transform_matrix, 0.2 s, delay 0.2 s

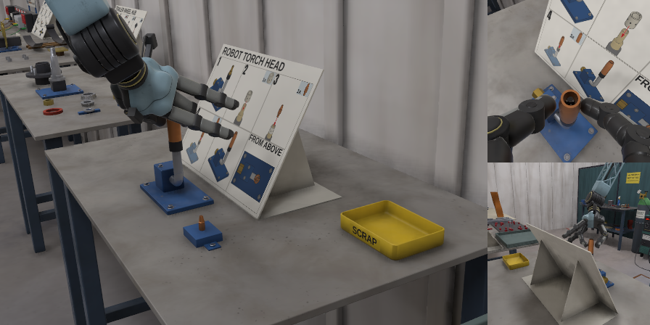R 626 -182 176, 56 51 -65, 68 -74 0, 29, tips 0 -28 176, 30 123 159, 0 24 178, -30 123 159. Camera 195 -1247 486, 45 82 -34, 87 -50 -5
matrix: 0.480 0.675 0.560 0.626 0.438 -0.738 0.514 -0.182 0.760 -0.002 -0.650 0.176; gripper: 0.029; thumb: 0.000 -0.028 0.176; index: 0.030 0.123 0.159; middle: 0.000 0.024 0.178; ring: -0.030 0.123 0.159

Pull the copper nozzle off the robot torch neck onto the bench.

gripper: 0.002; thumb: 0.000 -0.013 0.172; index: 0.030 0.122 0.159; middle: 0.000 0.005 0.171; ring: -0.030 0.123 0.158
